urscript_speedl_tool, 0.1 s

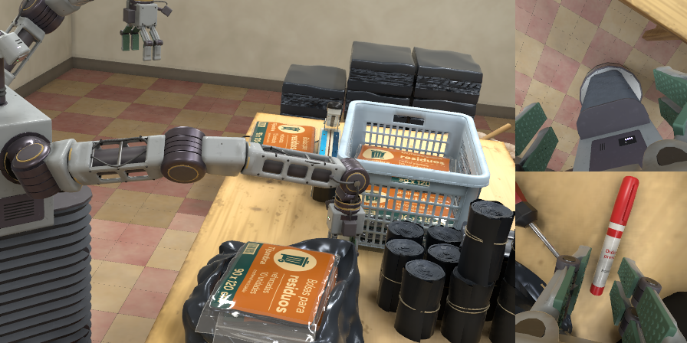R 278 875 1598, 1 100 0, 99 -1 12, 35. L -288 489 1997, 0 100 0, 60 0 -80, 112. Camera 1713, 3 38 93, 100 -8 0

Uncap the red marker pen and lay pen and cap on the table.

speedl(in_tool([0.000, 0.000, 0.000, 0.00, 0.00, 0.00]), a=5) # right
rq_move(175) # right
speedl(in_tool([0.000, 0.000, 0.000, 0.00, 0.00, 0.00]), a=5) # left
rq_move(0) # left
